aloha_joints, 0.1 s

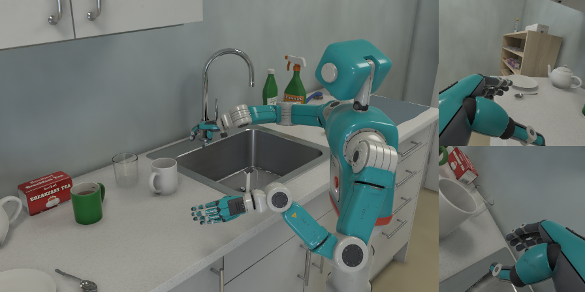R joints 67 59 -60 105 25 -66 67, 459 -237 304, 43 -7 -90, 86 -27 43, 31, tips 10 10 82, 14 51 82, 3 52 83, -8 52 81, -18 53 72. L joints 19 26 3 123 11 -58 83, 429 207 331, 79 -48 -39, -58 -78 -21, 63, tips 10 8 81, 14 -69 82, 3 -70 83, -8 -70 80, -19 -69 68. Torso joints 400. Camera 408 1091 857, -1 -92 -39, -100 1 0
[0.329, 0.454, 0.053, 2.141, 0.184, -1.018, 1.457, 1.00, 0.010, 0.008, 0.081, 0.014, -0.069, 0.082, 0.003, -0.070, 0.083, -0.008, -0.070, 0.080, -0.019, -0.069, 0.068, 1.178, 1.032, -1.049, 1.833, 0.439, -1.144, 1.162, 0.50, 0.010, 0.010, 0.082, 0.014, 0.051, 0.082, 0.003, 0.052, 0.083, -0.008, 0.052, 0.081, -0.018, 0.053, 0.072, 0.400]

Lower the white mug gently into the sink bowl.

[0.328, 0.454, 0.054, 2.142, 0.185, -1.018, 1.456, 1.00, 0.010, 0.008, 0.081, 0.014, -0.069, 0.082, 0.003, -0.070, 0.083, -0.008, -0.070, 0.080, -0.019, -0.069, 0.068, 1.208, 0.893, -1.072, 1.777, 0.429, -1.112, 1.077, 0.49, 0.010, 0.010, 0.082, 0.014, 0.051, 0.082, 0.003, 0.052, 0.083, -0.008, 0.052, 0.081, -0.018, 0.053, 0.072, 0.400]
